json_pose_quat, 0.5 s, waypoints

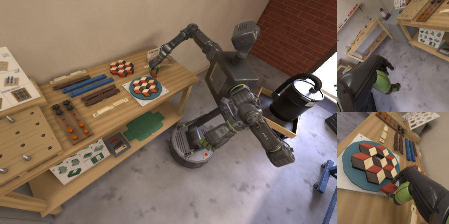R 452 -318 75, 0 0 -100, 97 24 0, 17, tips 16 25 124, 15 69 125, 6 45 63, -10 43 55, -22 42 50. L 334 429 282, 1 0 -100, -97 -26 -1, 29, tips 14 -16 124, 15 -77 125, 6 -43 74, -10 -41 66, -21 -39 59. Base. Camera 647 678 889, -23 -57 -79, -97 20 14
{"right": {"position": [0.452, -0.318, 0.075], "rotation": [0.002, -0.615, -0.789, 0.000], "gripper": 0.017, "thumb": [0.016, 0.025, 0.124], "index": [0.015, 0.069, 0.125], "middle": [0.006, 0.045, 0.063], "ring": [-0.010, 0.043, 0.055], "little": [-0.022, 0.042, 0.050]}, "left": {"position": [0.334, 0.429, 0.282], "rotation": [0.004, -0.793, 0.609, -0.005], "gripper": 0.029, "thumb": [0.014, -0.016, 0.124], "index": [0.015, -0.077, 0.125], "middle": [0.006, -0.043, 0.074], "ring": [-0.010, -0.041, 0.066], "little": [-0.021, -0.039, 0.059]}, "base": [0.000, 0.000, 0.000]}

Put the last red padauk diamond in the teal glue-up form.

{"right": {"position": [0.521, -0.221, 0.076], "rotation": [0.000, -0.532, -0.847, 0.001], "gripper": 0.002, "thumb": [0.016, 0.037, 0.121], "index": [0.017, 0.057, 0.122]}, "left": {"position": [0.335, 0.430, 0.282], "rotation": [0.003, -0.793, 0.609, -0.005], "thumb": [0.015, -0.015, 0.124], "middle": [0.006, -0.044, 0.074], "ring": [-0.010, -0.041, 0.065], "little": [-0.022, -0.040, 0.058]}}
